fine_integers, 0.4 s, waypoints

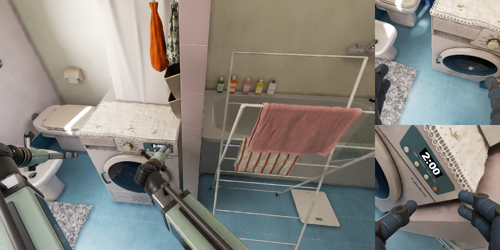R 605 80 715, 81 -14 -57, 40 -58 71, 55, tips 0 -37 145, 12 36 146, -12 36 146. L 513 468 835, 61 4 -79, 9 -100 2, 126, tips 0 75 145, 12 -74 147, -12 -74 147. Camera 43 -3 1398, 74 -4 -67, -5 -100 0
60500,8004,71498,21718,10122,10219,5546,0,-3671,14515,1152,3585,14617,-1151,3585,14617,51263,46820,83506,-29583,-1524,-10198,12610,0,7515,14544,1152,-7410,14652,-1151,-7410,14652

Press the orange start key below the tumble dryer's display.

60491,7956,67291,21720,10123,10216,5590,0,-3702,14519,1152,3622,14621,-1151,3622,14621,51222,46792,79332,-29582,-1518,-10197,12610,0,7516,14543,1151,-7410,14652,-1152,-7410,14652
